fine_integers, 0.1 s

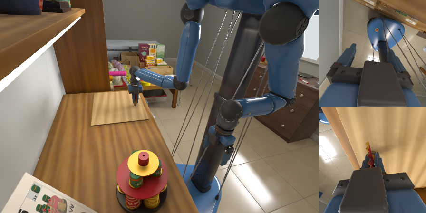R 287 -453 46, 1 5 -100, 98 -18 0, 15. L 165 216 131, 0 0 -100, 0 -100 0, 94. Base. Camera 629 516 645, -42 -74 -53, -89 45 8
28681,-45298,4607,-23877,-19882,-658,1536,16543,21586,13073,31413,34,7,9400,0,0,0

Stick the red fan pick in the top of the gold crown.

28684,-45300,4583,-23891,-19887,-659,0,16550,21594,13096,31413,34,8,9400,9,12,2
